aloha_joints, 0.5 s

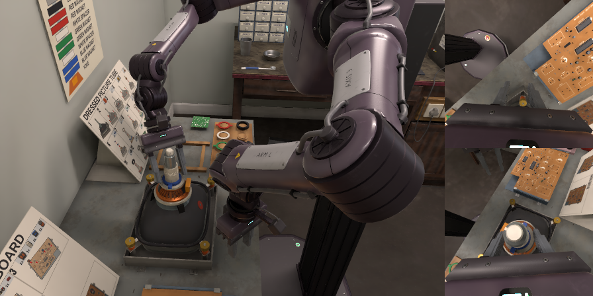R joints 72 15 -100 77 -53 13 -144, 427 91 212, -24 49 -84, 90 44 0, 60. L joints 76 74 -126 126 -49 -29 -97, 254 283 159, 0 -1 -100, 76 66 0, 38. Torso joints 882. Base. Camera 322 775 834, -3 -79 -61, -100 3 2
[1.333, 1.289, -2.192, 2.192, -0.851, -0.510, -1.699, 0.34, 1.257, 0.256, -1.742, 1.351, -0.922, 0.226, -2.518, 0.55, 0.882, 0.000, 0.000, 0.000]

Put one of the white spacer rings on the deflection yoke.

[1.333, 1.288, -2.192, 2.193, -0.853, -0.511, -1.697, 0.34, 1.282, 0.388, -1.745, 1.405, -0.934, 0.265, -2.563, 0.55, 0.882, 0.000, 0.000, 0.000]
